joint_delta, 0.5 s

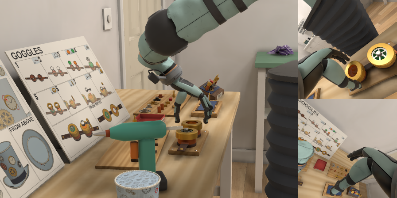R joints 123 43 -92 116 -124 89 -104, 405 1 406, 0 0 -100, 100 0 0, 81, tips 13 -10 103, 18 89 104, 3 90 105. L joints 51 34 -66 81 127 -99 -70, 362 99 59, 0 0 -100, 85 53 0, 61, tips 13 -2 105, 20 -76 105, 5 -76 105. Torso joints 363. Camera -214 1082 374, 57 -79 -22, -81 -58 -3

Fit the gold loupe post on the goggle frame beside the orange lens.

L507541531529499560583469t499484500i500517500m500517500
